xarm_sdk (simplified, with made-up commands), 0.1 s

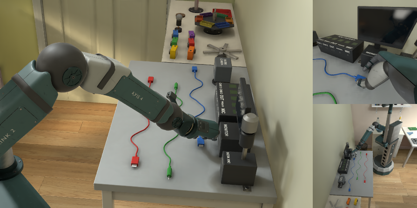R 78 734 35, -44 39 -81, 67 74 0, 17, tips 15 24 124, 15 69 125, 6 44 74. Base. Camera 749 -62 796, -63 56 -53, 65 76 3
arm.set_servo_cartesian([77.7, 733.5, 34.9, -179.7, -35.9, 137.6])
arm.set_gripper_position(153)
arm.move_thumb(15.1, 24.0, 124.3)
arm.move_index(15.5, 69.1, 125.5)
arm.move_middle(6.2, 43.6, 74.1)
base.move(0.0, 0.0, 0.0)

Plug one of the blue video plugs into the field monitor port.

arm.set_servo_cartesian([74.2, 734.8, 16.1, -179.7, -36.2, 137.8])
arm.set_gripper_position(152)
arm.move_thumb(15.7, 24.2, 124.8)
arm.move_index(15.3, 69.3, 125.5)
arm.move_middle(6.1, 43.7, 73.2)
